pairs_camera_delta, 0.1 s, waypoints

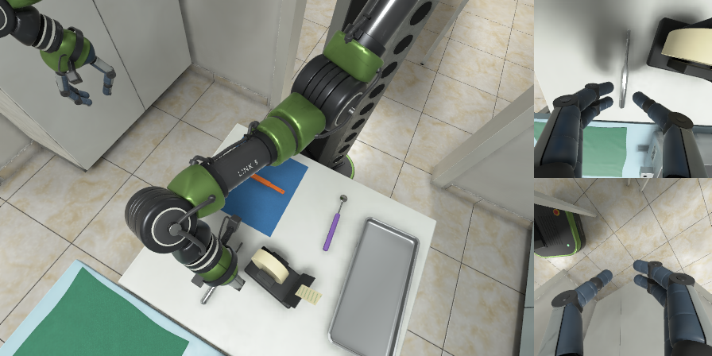R -394 -195 660, -6 44 89, -86 42 -27, 29, tips 0 -23 145, 12 22 146, -12 22 146. L -98 184 566, -8 43 90, 85 50 -16, 26, tips 0 22 145, 12 -21 147, -12 -21 147. Base. Camera 669, 7 -45 -89

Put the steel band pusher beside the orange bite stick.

R: position x=+1 y=-1 z=+0 rotation rx=-0.1 ry=+0.0 rz=+0.0 grip=+1 thumb thumb_x=+0 thumb_y=+0 thumb_z=+0 index index_x=+0 index_y=+0 index_z=+0 middle middle_x=+0 middle_y=+0 middle_z=+0 | L: position x=+0 y=+3 z=-1 rotation rx=-0.3 ry=-0.6 rz=-1.0 thumb thumb_x=+0 thumb_y=+0 thumb_z=+0 index index_x=+0 index_y=+0 index_z=+0 middle middle_x=+0 middle_y=-1 middle_z=+0
